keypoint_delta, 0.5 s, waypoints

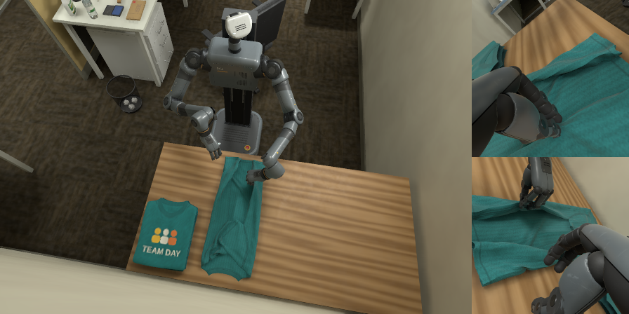R -119 1390 670, 0 100 1, 51 1 -86, 47, tips 17 15 123, 26 78 124, 6 78 124, -15 79 121. L 96 1487 538, 0 100 0, 100 0 -4, 0, tips 15 -40 125, 24 -53 126, 6 -52 125, -13 -48 121. Base. Camera 1557, 0 91 41, 100 0 0

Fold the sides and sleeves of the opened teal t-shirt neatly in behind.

R500500500502500496498500504t500500500i500500500m500500500r500500500 L486509503497501500497501500t507461480i498523489m500512494r500500500
